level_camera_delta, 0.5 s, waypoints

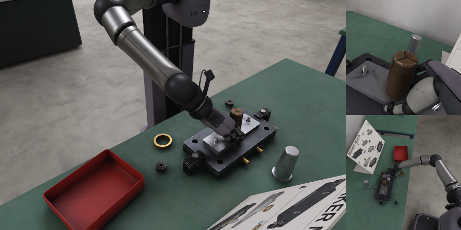R 165 468 495, 44 82 36, 63 0 -78, 34, tips 13 7 105, 14 71 106, 6 37 57, -8 34 52. Base. Camera 515, 0 64 77, 100 -1 0

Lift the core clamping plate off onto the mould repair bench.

R501486500500500499485t503535492i503466491m500500497r500500496 B500500500
